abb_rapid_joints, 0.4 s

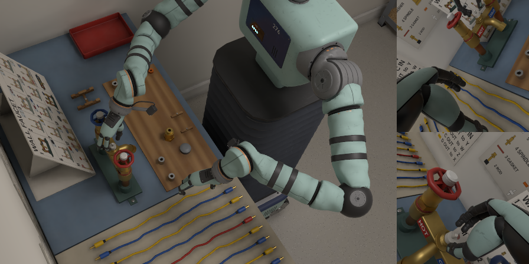R joints 55 14 -39 80 54 -91 59, 561 7 167, -1 1 -100, 94 35 0, 28, tips 13 19 104, 20 60 106, 5 60 105. L joints 26 67 -36 127 65 -74 61, 412 239 153, 0 0 -100, -94 33 0, 71, tips 13 2 105, 20 -81 105, 5 -81 105. Torso joints 343. Base. Camera 813 695 1458, -32 -40 -86, -86 50 9
T_ROB_R: MoveAbsJ [54.7,14.3,-39.0,79.8,53.9,-90.7,58.7], vmax, fine, tool0;
T_ROB_R: g_MoveTo 28.2;
T_ROB_R: Set_thumb [12.7,19.0,104.4];
T_ROB_R: Set_index [19.8,59.8,105.5];
T_ROB_R: Set_middle [5.0,59.9,105.1];
T_ROB_L: MoveAbsJ [25.8,67.3,-36.3,126.9,64.7,-73.9,61.4], vmax, fine, tool0;
T_ROB_L: g_MoveTo 70.5;
T_ROB_L: Set_thumb [13.0,2.1,104.9];
T_ROB_L: Set_index [20.4,-80.8,105.4];
T_ROB_L: Set_middle [5.5,-81.2,105.2];
Set_torso [342.6];
Set_base [0.0,0.0,0.0];

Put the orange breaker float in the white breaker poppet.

T_ROB_R: MoveAbsJ [55.0,18.4,-33.8,94.4,63.7,-109.9,71.2], vmax, fine, tool0;
T_ROB_R: g_MoveTo 31.0;
T_ROB_R: Set_thumb [12.7,17.1,104.4];
T_ROB_R: Set_index [19.9,61.5,105.5];
T_ROB_R: Set_middle [5.0,60.9,105.1];
T_ROB_L: MoveAbsJ [25.9,67.3,-36.3,127.0,64.7,-74.0,61.5], vmax, fine, tool0;
T_ROB_L: g_MoveTo 71.1;
T_ROB_L: Set_index [20.4,-80.9,105.4];
T_ROB_L: Set_middle [5.4,-80.6,105.1];
Set_base [-0.1,0.0,0.0];
